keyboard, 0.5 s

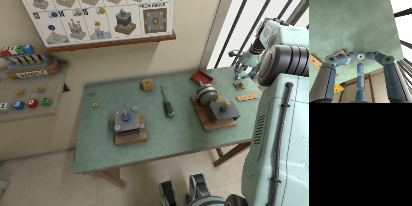R 463 543 579, 0 100 -1, 76 0 65, 29, tips 0 -22 147, 19 12 146, -20 11 147. Base. Camera 571, 0 81 59, 100 0 0

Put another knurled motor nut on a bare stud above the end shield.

> f14
